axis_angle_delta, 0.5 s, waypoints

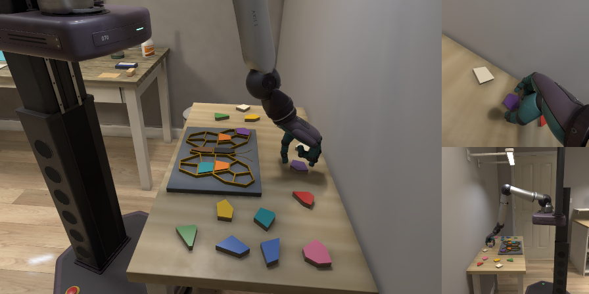R 585 117 25, 0 0 -100, 98 20 0, 33, tips 15 13 125, 15 79 125, 6 43 74, -10 40 66, -21 39 59. Base. Camera 614 -515 444, -31 78 -54, 93 38 2

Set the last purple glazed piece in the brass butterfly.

position: 0.0 0.0 -0.7; rotation: 0.09 -0.67 -0.73 0.1; gripper: 2.3; thumb: 0.0 0.7 0.0; index: 0.0 -0.9 0.0; middle: 0.0 0.0 -0.1; little: 0.0 0.0 0.0
